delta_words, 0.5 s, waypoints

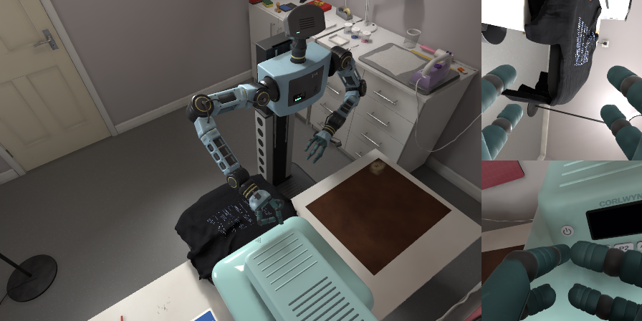R 68 984 579, 66 32 -68, -75 31 -58, 0, tips 2 0 132, 19 13 105, -19 12 106, -19 -12 105. L 251 1098 995, -64 34 -69, -23 -94 -25, 70, tips 19 43 131, 19 -43 131, -19 -42 131, -19 42 131. Camera 1991, -6 74 67, 100 7 0

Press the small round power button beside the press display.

R left 61 up 25 away 96 tipaway 0t499499499i500500500m500500500r500499500 L left 1 away 2 tipaway 0 open 1t500500500i500500500m500500500r500500500
